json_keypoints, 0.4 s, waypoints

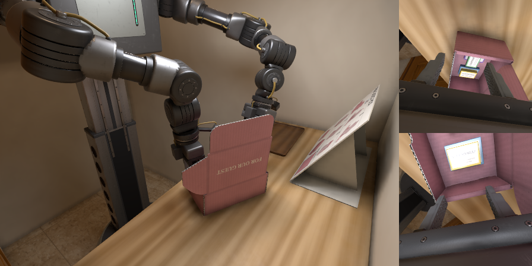R 494 -21 92, 3 9 -100, 93 -36 0, 69. L 538 204 127, -5 -32 -95, 94 -34 7, 70. Base. Camera 887 -366 488, -65 62 -45, 70 71 -3
{"right": {"points": [490.0, -31.1, 211.3, 452.6, -4.8, 91.8, 535.6, -36.5, 91.9]}, "left": {"points": [543.2, 243.3, 240.7, 580.1, 189.3, 130.4, 495.2, 219.7, 124.2]}, "base": [0.0, 0.0, 0.000]}

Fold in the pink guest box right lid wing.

{"right": {"points": [489.2, -29.8, 197.6, 450.3, -4.8, 78.2, 534.2, -36.1, 77.9]}, "left": {"points": [587.4, 234.3, 220.6, 611.6, 169.2, 112.8, 527.1, 201.0, 112.5]}, "base": [-0.1, 0.0, 0.001]}
